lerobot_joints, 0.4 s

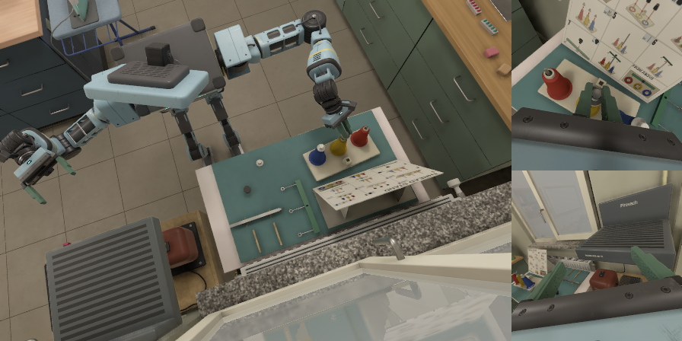R joints 41 65 53 121 -78 70 0, 418 -440 1218, 88 47 -7, 47 -88 -2, 110. L joints 102 96 -65 117 -120 63 52, 506 557 954, 65 28 -71, 39 -92 0, 16. Torso joints 334. Base. Camera 858 123 2037, -30 4 -95, 35 94 -7
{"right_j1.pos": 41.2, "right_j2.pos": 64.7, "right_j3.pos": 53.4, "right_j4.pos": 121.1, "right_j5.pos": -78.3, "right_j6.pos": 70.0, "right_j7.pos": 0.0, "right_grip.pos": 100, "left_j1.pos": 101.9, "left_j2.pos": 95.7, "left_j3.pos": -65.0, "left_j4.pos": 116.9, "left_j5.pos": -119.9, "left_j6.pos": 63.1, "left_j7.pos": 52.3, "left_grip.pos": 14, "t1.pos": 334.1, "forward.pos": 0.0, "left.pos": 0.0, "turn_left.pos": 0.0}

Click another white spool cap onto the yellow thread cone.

{"right_j1.pos": 41.2, "right_j2.pos": 64.7, "right_j3.pos": 53.4, "right_j4.pos": 121.1, "right_j5.pos": -78.3, "right_j6.pos": 70.0, "right_j7.pos": 0.0, "right_grip.pos": 100, "left_j1.pos": 100.9, "left_j2.pos": 95.9, "left_j3.pos": -65.9, "left_j4.pos": 117.3, "left_j5.pos": -121.1, "left_j6.pos": 61.6, "left_j7.pos": 53.5, "left_grip.pos": 0, "t1.pos": 334.1, "forward.pos": -0.1, "left.pos": 0.2, "turn_left.pos": 0.0}
